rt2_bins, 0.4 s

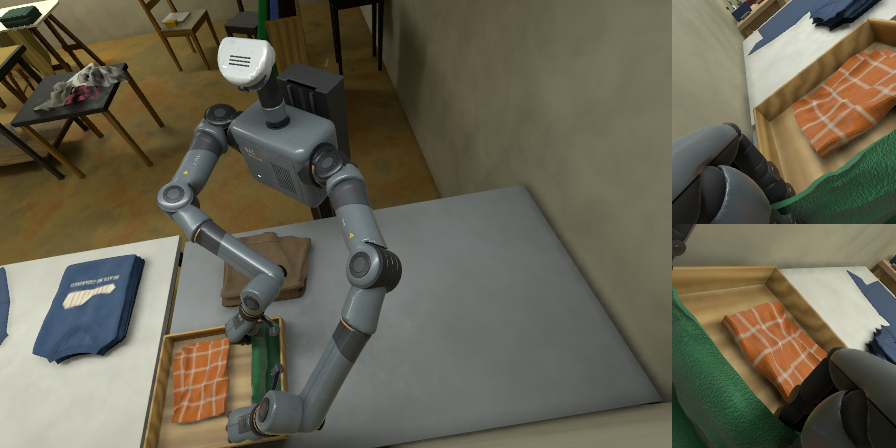R 523 174 103, -5 2 -100, 87 -50 -5, 3, tips 11 32 124, 24 51 125, 6 53 127, -13 48 121. L 671 316 104, 6 -4 -100, -72 69 -7, 1, tips 20 -34 124, 24 -52 126, 6 -50 125, -13 -48 121. Base. Camera 515 581 999, -41 -39 -82, -56 82 -10

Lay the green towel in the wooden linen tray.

0 135 120 116 130 132 128 255 128 128 128 128 128 128 128 128 128 128 128 128 136 119 117 131 132 128 255 128 128 128 128 128 128 128 128 128 128 128 128 128 128 128
